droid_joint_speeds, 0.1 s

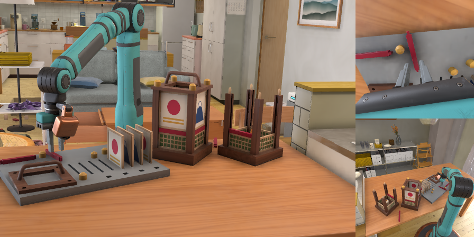R joints 48 -3 119 0 64 -62, 413 -392 65, 0 0 -100, -24 97 0, 25. Camera 1846 -696 519, -86 45 -24, 46 89 3

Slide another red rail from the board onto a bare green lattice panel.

[-0.01, -0.01, 0.02, 0.00, 0.00, 0.01, 0.77]
